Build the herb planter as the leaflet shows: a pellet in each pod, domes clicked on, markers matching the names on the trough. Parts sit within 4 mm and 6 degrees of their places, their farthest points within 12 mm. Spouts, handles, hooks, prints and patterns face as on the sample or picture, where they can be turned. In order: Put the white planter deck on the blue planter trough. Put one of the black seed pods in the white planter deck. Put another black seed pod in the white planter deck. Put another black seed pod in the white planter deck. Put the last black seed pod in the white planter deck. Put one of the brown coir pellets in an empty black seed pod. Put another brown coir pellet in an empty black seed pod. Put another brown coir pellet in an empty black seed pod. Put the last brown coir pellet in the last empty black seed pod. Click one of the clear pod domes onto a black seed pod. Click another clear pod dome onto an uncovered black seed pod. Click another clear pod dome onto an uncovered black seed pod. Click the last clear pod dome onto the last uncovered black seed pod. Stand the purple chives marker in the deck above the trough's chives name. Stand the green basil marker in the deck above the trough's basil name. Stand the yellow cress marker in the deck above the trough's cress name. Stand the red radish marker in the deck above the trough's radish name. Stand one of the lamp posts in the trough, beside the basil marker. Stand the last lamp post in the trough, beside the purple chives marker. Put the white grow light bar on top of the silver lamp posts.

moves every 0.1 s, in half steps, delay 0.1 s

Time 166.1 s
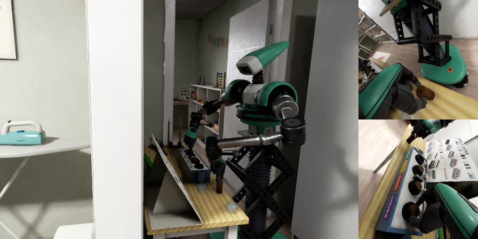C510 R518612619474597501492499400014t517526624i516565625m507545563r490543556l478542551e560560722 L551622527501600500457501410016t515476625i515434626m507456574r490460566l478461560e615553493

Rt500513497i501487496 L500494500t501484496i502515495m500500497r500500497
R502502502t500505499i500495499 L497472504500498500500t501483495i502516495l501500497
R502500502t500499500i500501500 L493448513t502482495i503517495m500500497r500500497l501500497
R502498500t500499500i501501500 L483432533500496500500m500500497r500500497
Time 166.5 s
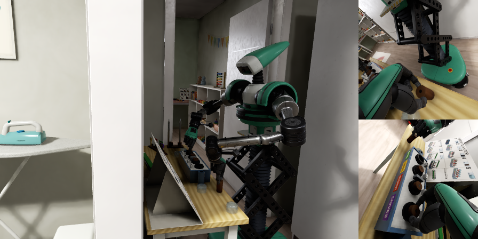C510 R518612620474597501492499400015t517525625i515565625m507545563r490543556l478542551e560560722 L551618527501600500458501409014t515474624i515435625m507456571r490460563l479461557e615551493

R502496500t500498500i501502500 L471430553500494500500m500500497r500500497l500500498
R500490500t500498500i500502500 L461436569500494500500t501484496m500500497r500500497l500500498
R500482502t500495500i500507500m500500502r500499501l500499501 L457446579500494498500e446506515
R497470505500494498500t500490500i500512500m500499506r500499502l500500503 L454456582500494498500m500500497r500499497l500499498
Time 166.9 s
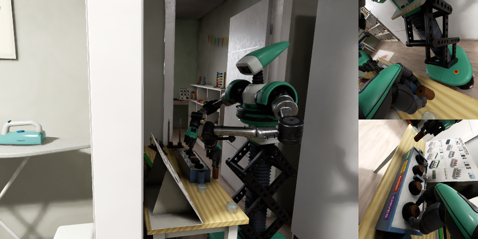C510 R518611620474597502492500400019t517523625i516568626m507545563r490543556l478542551e559560722 L545605539501600500461500408014t515474624i516435625m507456567r490460560l479461554e608552495

R493460515501486496500t499486500i500516500r500498506l500499504 L451464586500494500500
R480468535503476495500t499483500i500517500m500500506r500499504l501498506 L451474588500494500500t501483495m500500497l500499498
R471482551504468491500t499485500i500515500m499500506r500497505l501498503 L451484586
R465496560504464491500t499491500i499509500r500498503l500499502 L461502569500496500500m500499498r499499499l500499499
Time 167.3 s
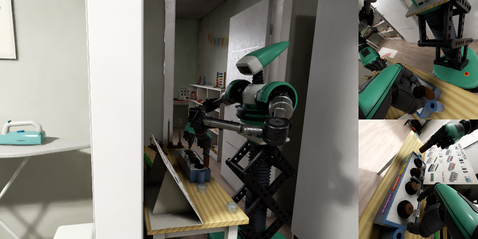C510 R515604626478598500508502400047t516504625i516589626m507544571r490541561l478540557e559554724 L533598559503600500465501406014t515474624i516435625m507456564r490459558l479460552e594555501

R465502560504462491500r500499503l500500502 L473516550500496500500
R467508559504462491500m500500502r500500502 L487514524
R470510557504462491500 Lt502483496r500499499l500499499
R470516555504462491500r500501502 L500500498
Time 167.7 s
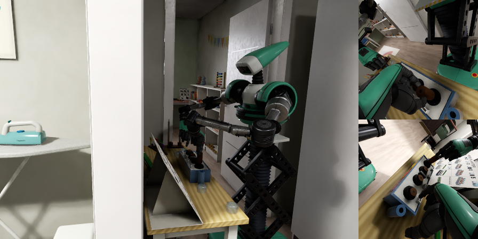C510 R508605638485599498534503406053t515500625i515593626m506544574r490539564l478540559e558553724 L530600565503600499467500406014t515474624i516435625m507455563r490458557l478459551e589557505

R470522555504462489500l501499501
R471528553504464489500
R471534551506464491500
R474542546506462493500 L500500500
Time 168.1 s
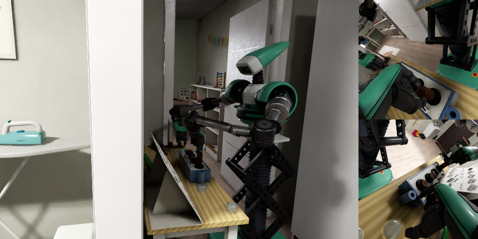C510 R503610648493600497555502416053t515500625i515593626m506544575r490540566l479539560e554556719 L530600565503600500467500406014t515474624i516435625m507455563r490458556l478458551e589557505

R480546537506464493500
R487546524506470493500
R491538512503476495500
R497522504503486496500
